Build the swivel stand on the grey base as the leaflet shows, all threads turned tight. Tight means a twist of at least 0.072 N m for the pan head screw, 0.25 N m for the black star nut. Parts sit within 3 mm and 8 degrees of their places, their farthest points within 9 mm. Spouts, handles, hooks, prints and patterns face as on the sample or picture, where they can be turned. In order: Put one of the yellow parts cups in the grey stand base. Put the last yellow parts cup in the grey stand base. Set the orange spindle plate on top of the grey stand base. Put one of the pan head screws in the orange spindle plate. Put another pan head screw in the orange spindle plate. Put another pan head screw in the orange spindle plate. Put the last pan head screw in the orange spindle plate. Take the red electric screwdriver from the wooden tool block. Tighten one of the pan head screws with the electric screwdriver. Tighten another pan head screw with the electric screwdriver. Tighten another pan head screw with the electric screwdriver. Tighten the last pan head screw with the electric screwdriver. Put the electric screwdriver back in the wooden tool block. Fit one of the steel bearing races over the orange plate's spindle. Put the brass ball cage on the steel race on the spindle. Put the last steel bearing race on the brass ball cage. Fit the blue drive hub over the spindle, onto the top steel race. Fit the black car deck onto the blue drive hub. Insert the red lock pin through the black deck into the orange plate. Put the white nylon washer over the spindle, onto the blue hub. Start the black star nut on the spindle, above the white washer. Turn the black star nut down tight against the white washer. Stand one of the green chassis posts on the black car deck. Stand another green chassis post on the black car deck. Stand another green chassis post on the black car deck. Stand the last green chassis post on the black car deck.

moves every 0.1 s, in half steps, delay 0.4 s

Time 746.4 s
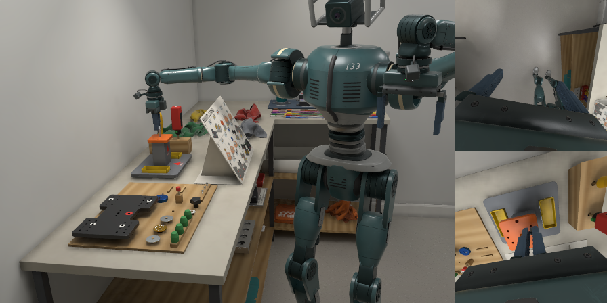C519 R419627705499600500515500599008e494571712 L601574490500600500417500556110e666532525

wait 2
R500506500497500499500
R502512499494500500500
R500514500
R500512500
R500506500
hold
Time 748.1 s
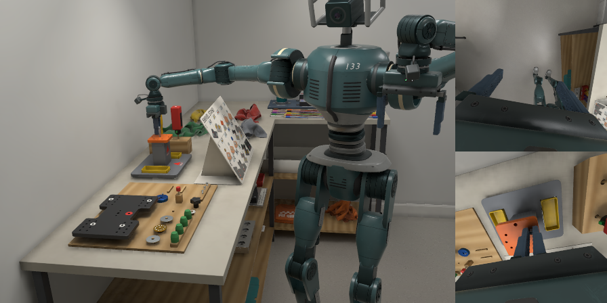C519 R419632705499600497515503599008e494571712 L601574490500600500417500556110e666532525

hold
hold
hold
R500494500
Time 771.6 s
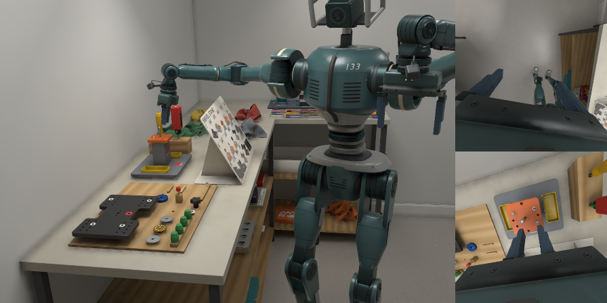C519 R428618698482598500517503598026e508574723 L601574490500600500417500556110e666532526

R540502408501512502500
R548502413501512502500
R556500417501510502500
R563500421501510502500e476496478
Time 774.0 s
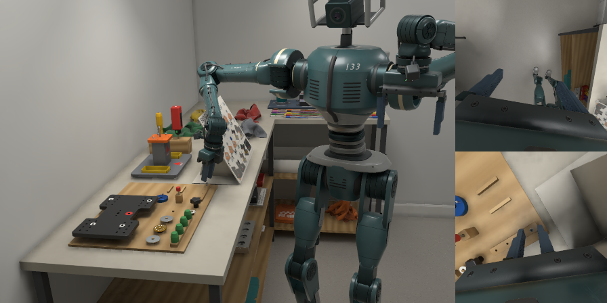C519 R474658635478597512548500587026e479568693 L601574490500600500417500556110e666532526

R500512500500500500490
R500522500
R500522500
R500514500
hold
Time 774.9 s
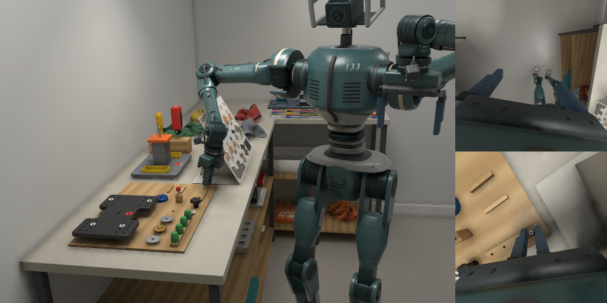C519 R474663635478597512548500587016e478569691 L601574490500600500417500556110e666532526

hold
hold
hold
R500482500
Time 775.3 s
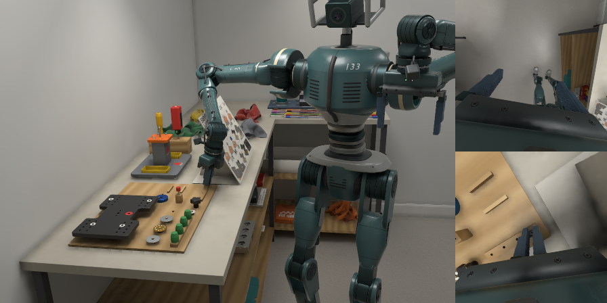C519 R474663635478597512548500587008e478569691 L601574490500600500417500556110e666532526

R500462500
R500440500
R499424503
R497410503
R495402504
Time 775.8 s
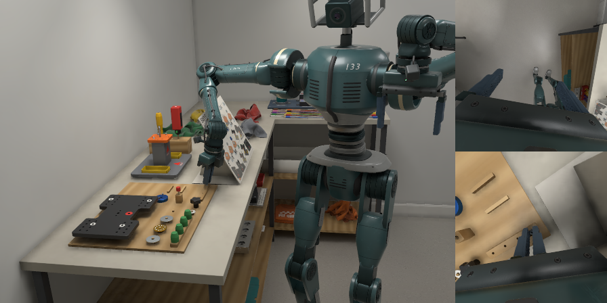C519 R474660635478597512548500587008e478569692 L601574490500600500417500556110e666532526

R495398504
R493400504
R488406508501498502500
R478416517501496502500
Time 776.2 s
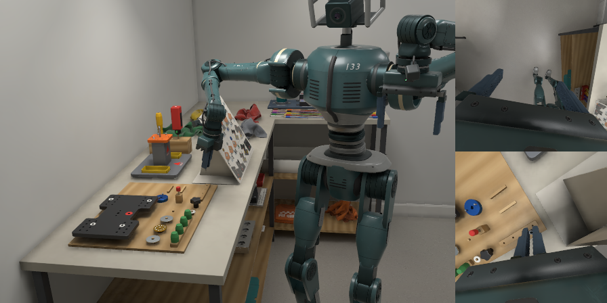C519 R474643635478597512548500588008e482567699 L601574490500600500417500556110e666532526

R455448535502492499500e526510530
R430480551502488499500e535520537
R421496561500486500500e537514539
R422500566500486500500e539510538
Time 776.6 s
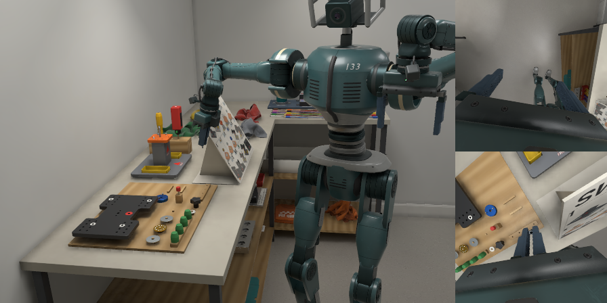C519 R471622637477597511547501588008e486566705 L601574490500600501417500556110e666532526

R425500570502486499500e532510530
R428500571500486500500
R433504574501486502500
R434504577501486502500
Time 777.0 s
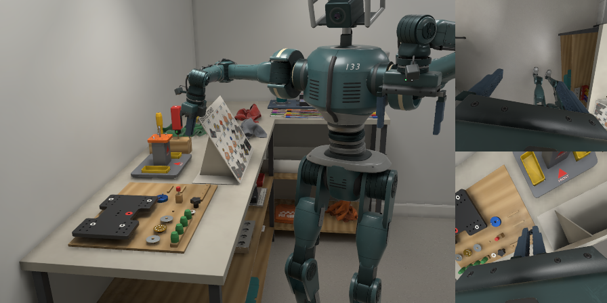C519 R457617648476597510539500592008e493569712 L601574490500600500417500556110e666532526

R439506578500486500500e524508517
R444508581500486500500e521510514
R446514582501486502500e516508510
R452522580503488501500
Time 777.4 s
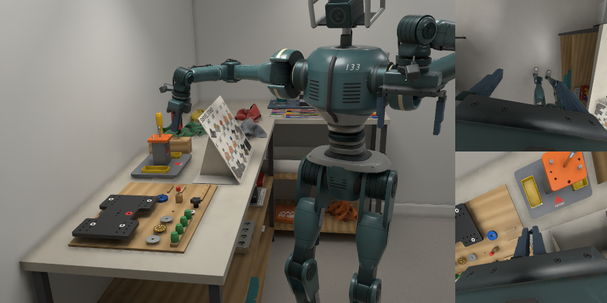C519 R442617664475597507530500596008e500570719 L601574490500600500417500556110e666533526

R464528560500490500500
R479532538500494500500
R490528520
R495522506
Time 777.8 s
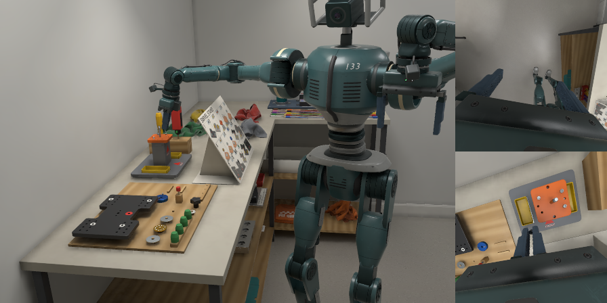C519 R430620682475597505520500598008e505572722 L601574490500600500417500556110e666532525

R500512500
R501504497
hold
hold
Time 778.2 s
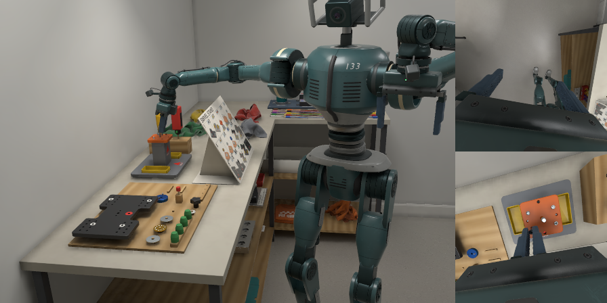C519 R426626690474597504516500599008e506572722 L601574490500600500417500556110e666532525

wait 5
R498506501500498500500
R498512501
R501516502
R501514502
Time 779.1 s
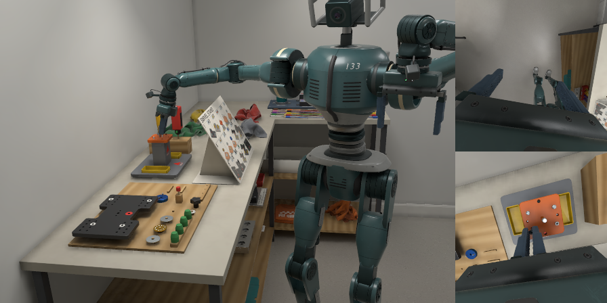C519 R426627689474597504516500599008e506572722 L601574490500600500417500556110e666532525

hold
hold
hold
R500508500
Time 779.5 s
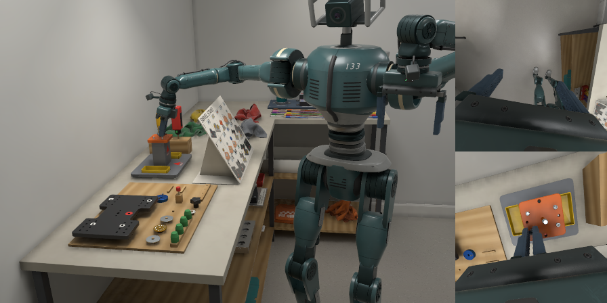C519 R426629690474597504515500599008e506572722 L601574490500600500417500556110e666532525

R500516500
R500512500
R500504500
hold
hold
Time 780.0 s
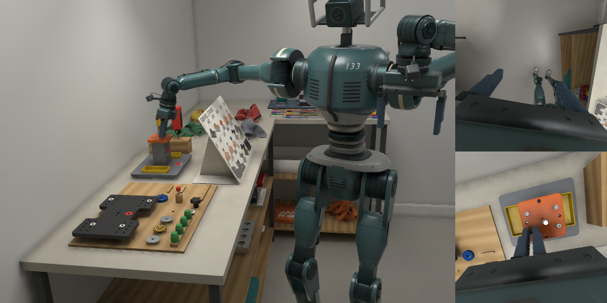C519 R426631690474597504515500599008e506572722 L601574490500600500417500556110e666532525

R500500500500500500510
R500500500500500500507
hold
hold
hold
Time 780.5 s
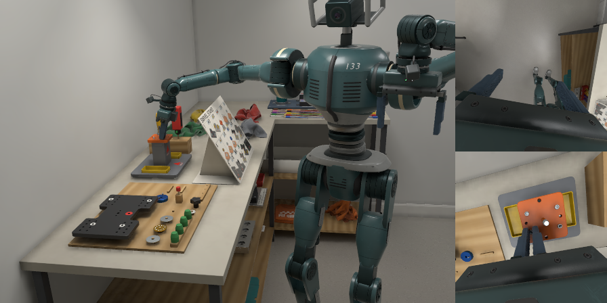C519 R426632690474597504515500599008e506572722 L601574490500600500417500556110e666532525

hold
R500494500
R500482500
R500460500
R502440506500500500540e505506503
R507436527500500500540e513506508
R512444553499500498540
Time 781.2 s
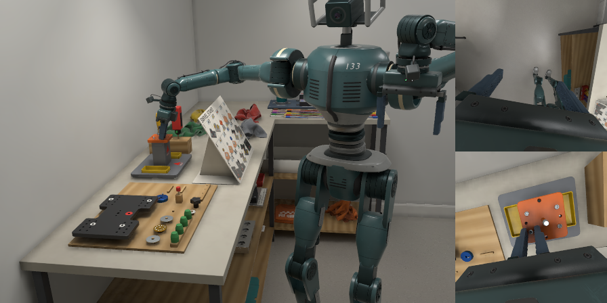C519 R426632690474597504515500599015e506572722 L601574490500600500417500556110e666532525

R516460579499500498540
R518472591500500500535
R520478596502502499500
R520480596e532504515
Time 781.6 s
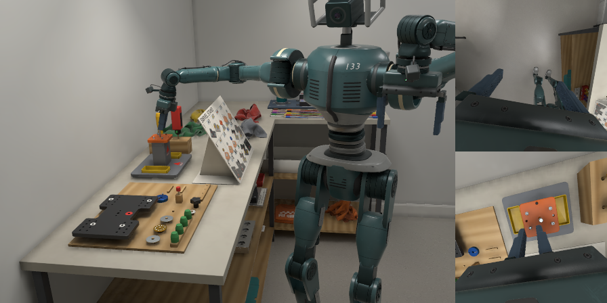C519 R426621692474596504515500599026e507572723 L601574490500600501417500556110e666532526

R520480596e531506513
R521482598
R521484598499502498500
R519486595
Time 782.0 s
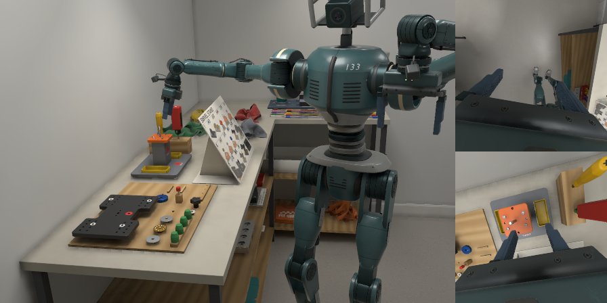C519 R430613711475597504516500599062e515572727 L601574490500600500417500556110e666533526

R516488585
R514494571
R509506543
R503514516
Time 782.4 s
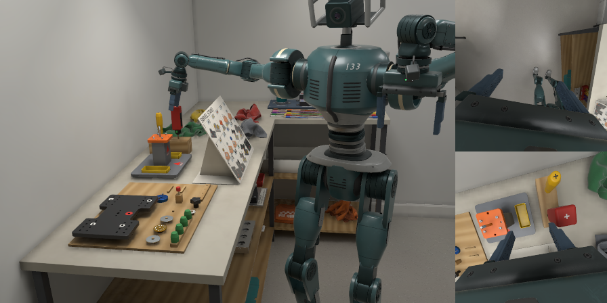C519 R435609732475597504516500599070e521572730 L601574490500600500417500556110e666532526

R501512502
hold
hold
hold
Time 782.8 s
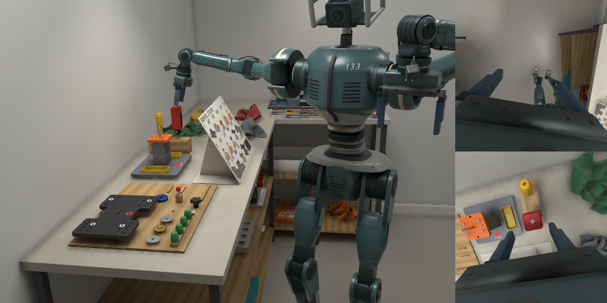C519 R438608746476597504517500599070e523571731 L601574490500600500417500556110e666532526

hold
R490516503500502500486
R483534507
R483550507
R482560504
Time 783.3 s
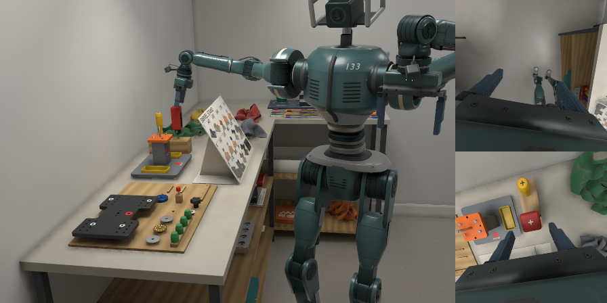C519 R438610747476597504517500599070e524571731 L601574490500600500417500556110e666532526

R484560503
R486552502
R492538500
R494522500
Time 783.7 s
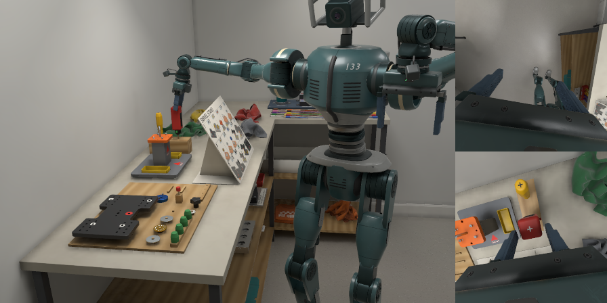C519 R436616748476597505518500598056e521573730 L601574490500600500417500556110e666532526

R498510501
hold
hold
R500500500500500500460
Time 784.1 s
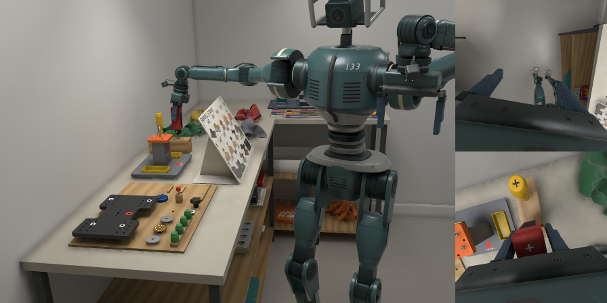C519 R433627749476597505518500598056e519577728 L601574490500600500417500556110e666532526

R500500500500500500460
R500500500500500500460
R500500500500500500460
R501500502500500500490
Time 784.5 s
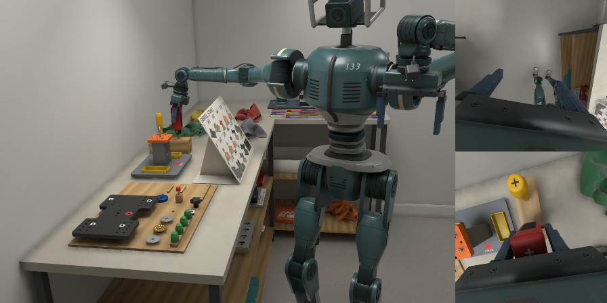C519 R432629749476597505518500598056e518577728 L601574490500600500417500556110e666532526

R501500502500500500490
R500500500500500500490
hold
hold
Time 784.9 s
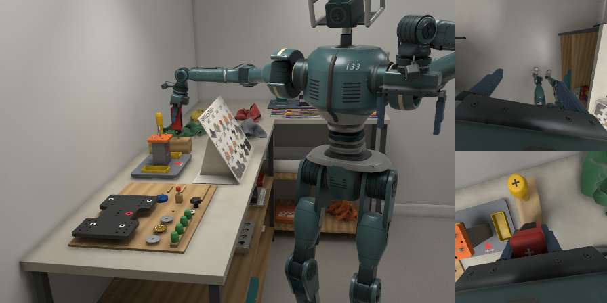C519 R432629749476597504518500598042e518577728 L601574490500600500417500556110e666532526

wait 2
R500484500
R500466500
R500448500
R500438500
R500432500e494482500
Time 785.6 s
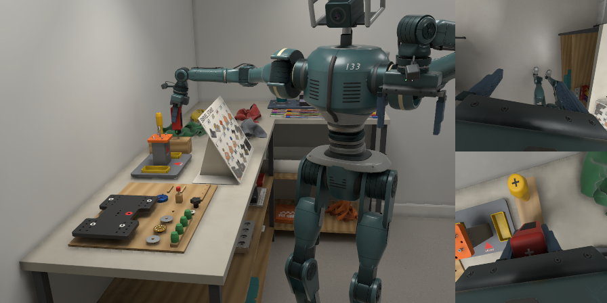C519 R432629749476597504518500598042e518577728 L601574490500600500417500556110e666532526

R499432496
R492436475
R484438449
R477442426
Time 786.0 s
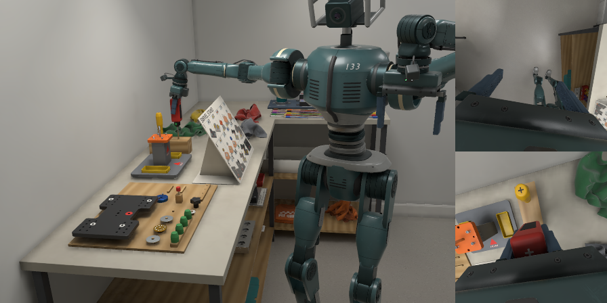C519 R432617749476597504518500598042e518573728 L601574490500600500417500556110e666532526

R473448414500498500500
R471452408
R471454408
R469456407500498500500
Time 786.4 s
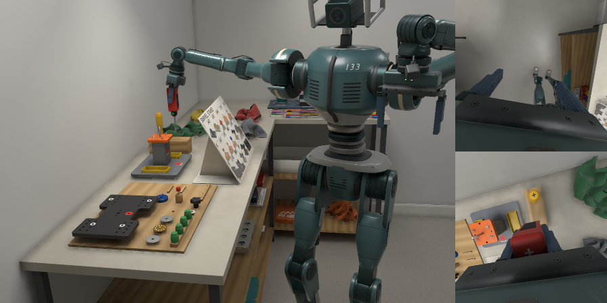C519 R430604742476597504518500598042e516569728 L601574490500600500417500556110e666533526

R469460407
R474470416
R478482431
R488500462
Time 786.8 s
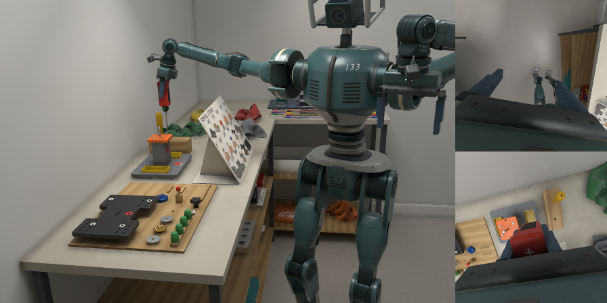C519 R423594722476597504517500599042e508565724 L601574490500600500417500556110e666533526

R496514487
R500514500498498501500
hold
hold
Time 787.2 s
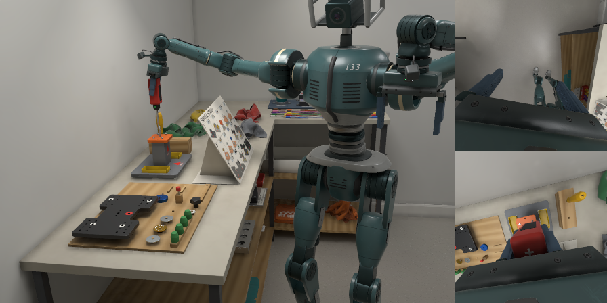C519 R417589705476597504516500599042e499563718 L601574490500600500417500556110e666533526

hold
hold
hold
hold
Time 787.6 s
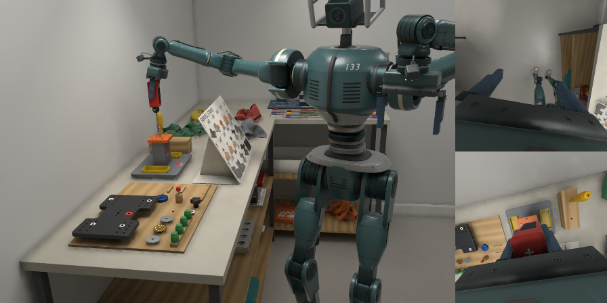C519 R417591705476597503515501599042e499563718 L601574490500600500417500556110e666533526

hold
R501496502503500501500
R499496503503498503500
R499500503
R501504502
R502506499
R502508499
R502510499
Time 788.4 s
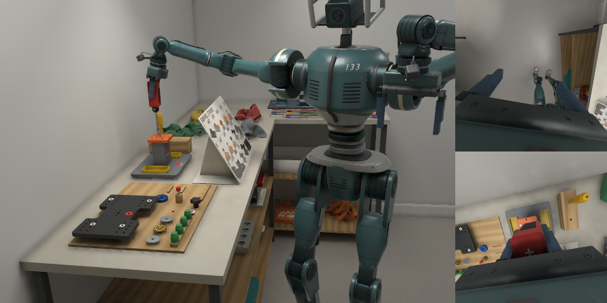C519 R417591705474597504514499599042e500563718 L601574490500600500417500556110e666533526

R500512500
R500512500
R498514501
R498516501
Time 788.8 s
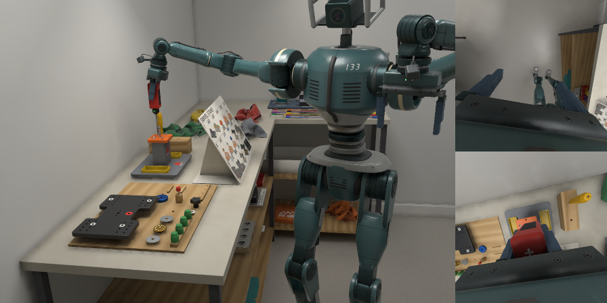C519 R417593705474597504514499599042e500564719 L601574490500600500417500556110e666533526

hold
hold
R496516501
hold
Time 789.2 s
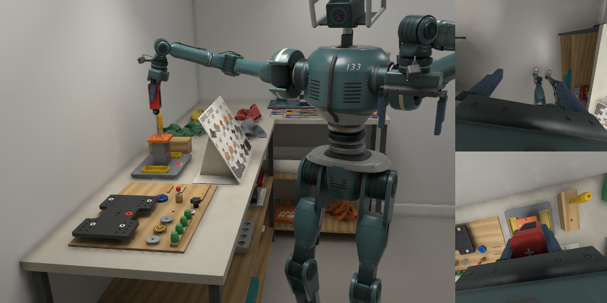C519 R418593705474596504514499599042e501564719 L602574490500600501417500556110e666532526

R496518501
Re501508502
hold
hold
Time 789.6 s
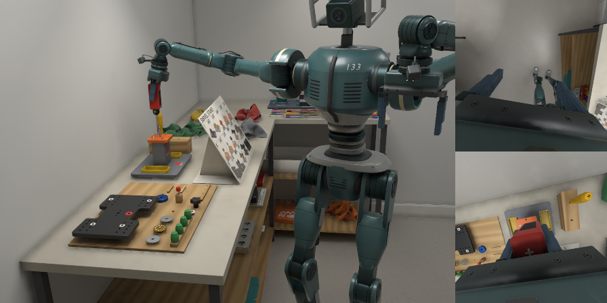C519 R418594705474596504514499599042e501564719 L602574490500600501417500556110e666533526

hold
hold
hold
hold
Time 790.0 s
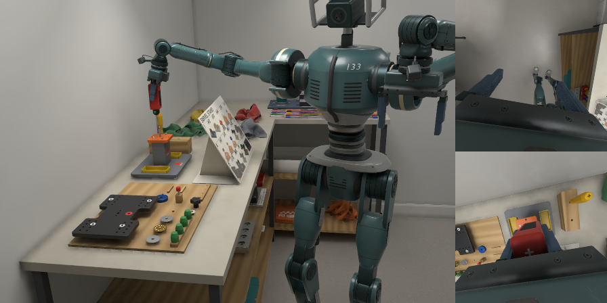C519 R418594705473596504514499599042e501564719 L602574490500600501417500556110e666532526

hold
hold
hold
hold
